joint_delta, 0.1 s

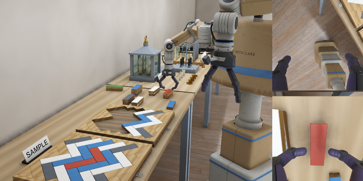R joints 85 129 -120 86 -55 6 -74, -47 -667 49, 0 0 -100, -54 84 0, 45, tips 0 -31 130, 0 31 131. L joints 130 7 -125 76 -72 45 -116, 441 167 330, 0 0 -100, 0 -100 0, 126, tips 0 75 146, 0 -74 147. Torso joints 570. Base. Camera 1218 794 638, -54 -79 -30, -82 57 -1

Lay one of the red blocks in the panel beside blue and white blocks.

R514493476492513496500501i500499500 L500499500499500500500500 B500500500
